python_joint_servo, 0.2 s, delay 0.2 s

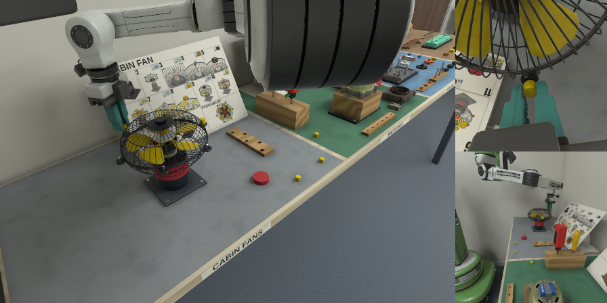R joints 39 82 -93 83 -98 86 14, 856 48 173, 0 0 -100, -50 86 0, 13. Torso joints 516. Base. Camera 175 215 531, 65 -48 -59, -63 -78 -7
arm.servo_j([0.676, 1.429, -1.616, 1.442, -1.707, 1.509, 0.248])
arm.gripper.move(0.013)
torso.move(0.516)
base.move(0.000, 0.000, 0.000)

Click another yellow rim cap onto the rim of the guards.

arm.servo_j([0.673, 1.406, -1.635, 1.429, -1.727, 1.485, 0.243])
arm.gripper.move(0.000)
